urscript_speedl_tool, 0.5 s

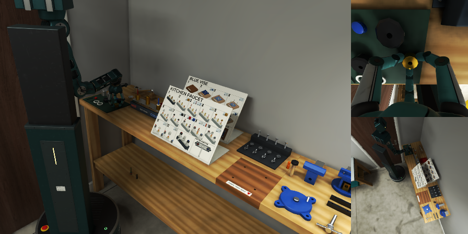R -371 766 1661, 0 100 0, 31 0 -95, 30, tips 0 -22 152, 21 12 152, -20 11 152. Base. Camera 791, 2 45 89, 100 -5 0

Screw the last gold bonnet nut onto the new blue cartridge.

speedl(in_tool([0.002, 0.002, -0.029, 0.00, 0.00, 0.00]), a=5)
rq_move(229)
set_thumb([0.000, -0.002, 0.001])
set_index([0.000, 0.000, 0.000])
set_middle([0.000, 0.000, 0.000])
set_base([0.000, 0.000, 0.000])
